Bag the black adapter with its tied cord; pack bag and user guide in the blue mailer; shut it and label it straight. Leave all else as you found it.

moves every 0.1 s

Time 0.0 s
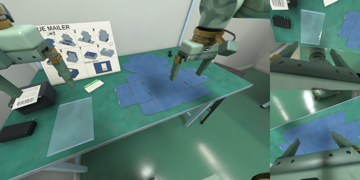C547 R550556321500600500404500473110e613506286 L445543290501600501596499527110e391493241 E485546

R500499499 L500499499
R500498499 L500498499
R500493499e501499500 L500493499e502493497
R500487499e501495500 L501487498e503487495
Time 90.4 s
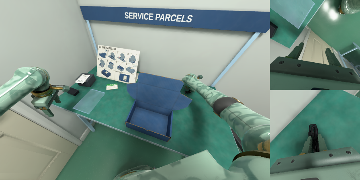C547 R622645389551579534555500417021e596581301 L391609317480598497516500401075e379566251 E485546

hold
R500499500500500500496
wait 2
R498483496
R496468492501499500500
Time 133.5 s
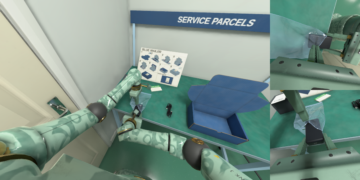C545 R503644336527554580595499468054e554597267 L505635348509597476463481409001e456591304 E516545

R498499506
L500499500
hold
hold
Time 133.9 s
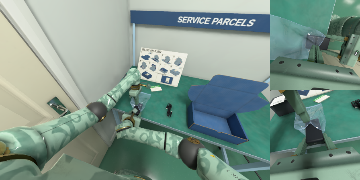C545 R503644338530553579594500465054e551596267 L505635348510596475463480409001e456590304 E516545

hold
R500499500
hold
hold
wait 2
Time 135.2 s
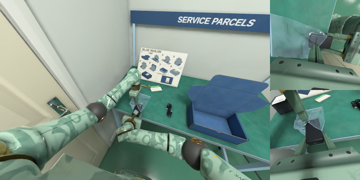C545 R503644334526554580595500470054e554597267 L504635348508597476464481409001e456591304 E516545

R501499484499494500500 L497501500502500502500
R501499485499494500500 L497501501502500503500
R500499484498493500500 L497501501503500503500
R500499484498493500500 L498502500503500503500
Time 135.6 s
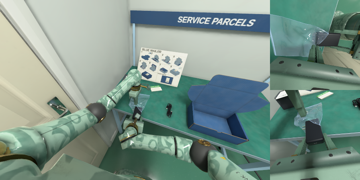C545 R503644328518556581598499479054e561598266 L503636348505598480464483408001e455591304 E516545

R500500485498493501500 L497502500502500502500
R500500490 L498500500501500501500
hold
hold
R500499500 L500500499
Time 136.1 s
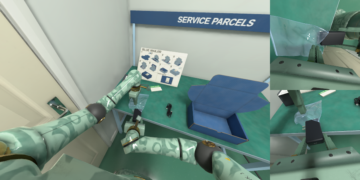C545 R503644324513557581599500484054e565598265 L502636348503598481465484408001e455592303 E516545

hold
hold
hold
R501499500
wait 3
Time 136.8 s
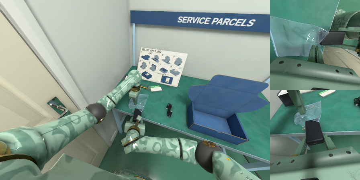C545 R504644325513557581599500484054e566598265 L502636348503598481465484408001e455592303 E516545

R497499499500499500500 L502502499500500501500
R496499498499499500500 L504504497501500502500
R495500497499499500500 L506505497502500502500
R495500497499499500500 L505505497501500502500
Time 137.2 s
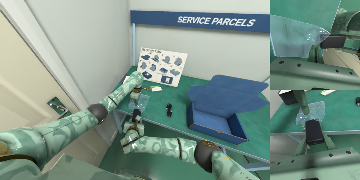C545 R502644324512558580599500485054e565598265 L504638348501598483465484408001e456592303 E516545

L503503498
hold
hold
hold
R500498498502506504500
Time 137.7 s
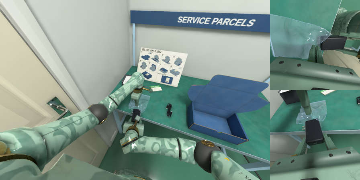C545 R502644324512559580599500485054e565598266 L505639347500598483465484408001e457592303 E516545

R499498496504512508500 L500499499501500500500
R498498498505515509500 L500498499
R498498501505514507500
R499499501503509504500
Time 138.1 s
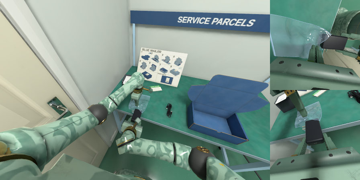C545 R501644323521556580594512467054e559602261 L505638347500599483465485408001e457592303 E516545

L500499500
hold
hold
R501499503501499500500 L500497500499500499500
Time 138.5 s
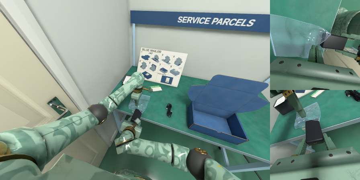C545 R501644323522556580593514465054e558603260 L505638347500599483465484408001e457592303 E516545

R502499506 L500494501
R504500509502500500500 L500494501498500498500
R504500511502500499500 L500495500498500498500e502500500
R504500513501500496500 L500496500498500498500
